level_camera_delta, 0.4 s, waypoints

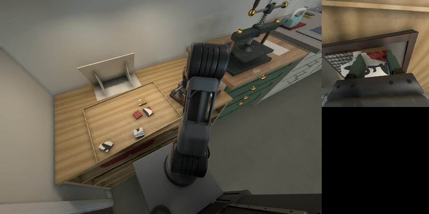R 156 621 541, 0 100 1, -70 -1 72, 53. Base. Head -27 54. Camera 666, 0 81 59, 100 0 0

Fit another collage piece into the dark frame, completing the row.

R500503499500499500497
